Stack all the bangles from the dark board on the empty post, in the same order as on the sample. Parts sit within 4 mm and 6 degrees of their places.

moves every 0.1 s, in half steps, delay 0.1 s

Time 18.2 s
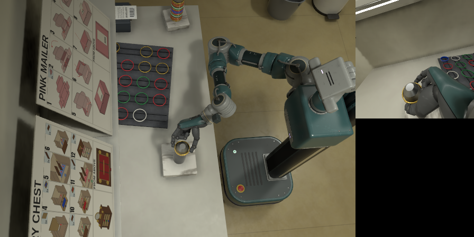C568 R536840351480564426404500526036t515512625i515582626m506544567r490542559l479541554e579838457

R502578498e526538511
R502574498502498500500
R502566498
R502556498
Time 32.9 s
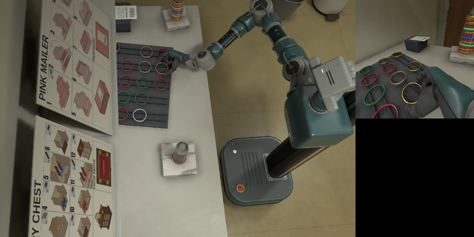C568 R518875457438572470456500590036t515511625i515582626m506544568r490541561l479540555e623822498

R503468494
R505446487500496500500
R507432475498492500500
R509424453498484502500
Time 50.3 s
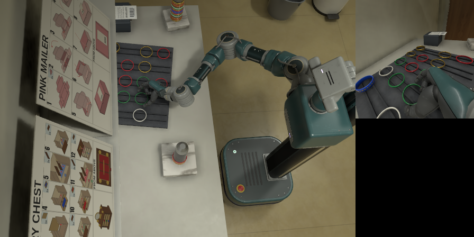C568 R495875419435572476465500594040t515509625i515584626m506543573r490540565l479539559e589843468

Rt500503500i500497500r500500501l500500501
hold
Rt500504500i500495500m500500497r500500497l500501498
hold
Rt500505500m500500497r500500497l501500497
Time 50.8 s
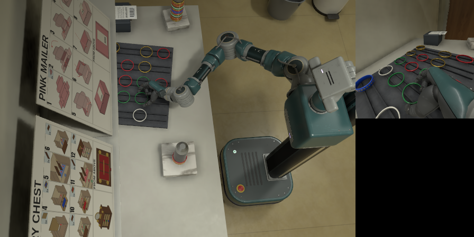C568 R495875419435572476465500594037t515511625i515582626m506543572r490540564l478540558e589842468

Ri501496500m500500497r500500497l501501498
R502496498m500500497l501500498
R502484498m500500497r500501498l500501498
R503468496i500495499r500501498
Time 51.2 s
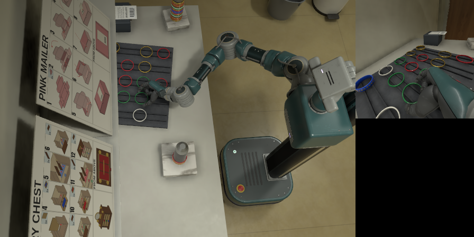C568 R495874419435572476465500594036t515511625i516582626m506543568r490540561l479540555e589842468

R508446489500496500500
R514430480500492502500e492472511
R523420464500484502500
R533416447498476502500
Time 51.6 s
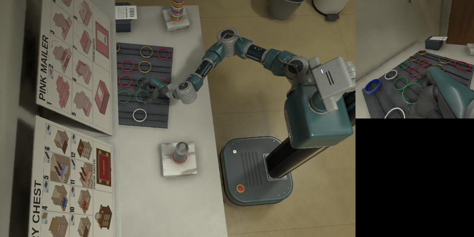C568 R498861414436571472459500591036t515511625i515581625m506543568r490541560l479541554e588837470

R539420434498470502500
R545430427498466502500
R545436423497462504500e495476505
R545436425495462503500
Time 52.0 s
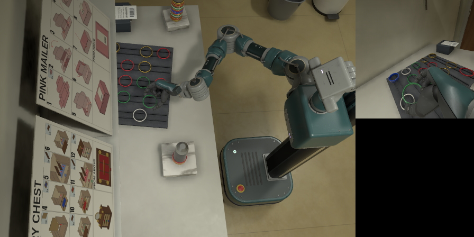C568 R507845399444570456438500579036t515511625i515581625m506543568r490541560l479541554e587833471

R545438425495462503500
R545442425495460503500
R546444421497460504500t501506499i500496500
R548446420497462504500e482480488
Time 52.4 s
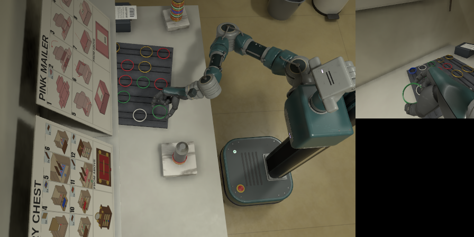C568 R517832383457567440419500558036t515511625i515581625m506543568r490541560l479541554e584829470

R551452414498464502500e477482481
R552458412496464501500e475488471
R552468412495468503500e474494464
R549480416498474502500
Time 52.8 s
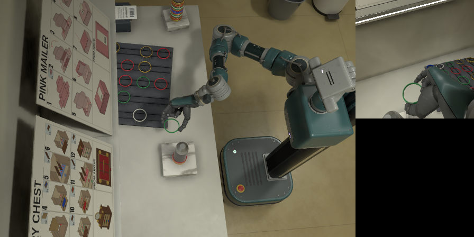C568 R530823362474565428406500533036t515512624i515582625m506543568r490541560l479541554e578826464

R543492427500482502500
R536504442500488502500
R526512462
R516516479498498500500
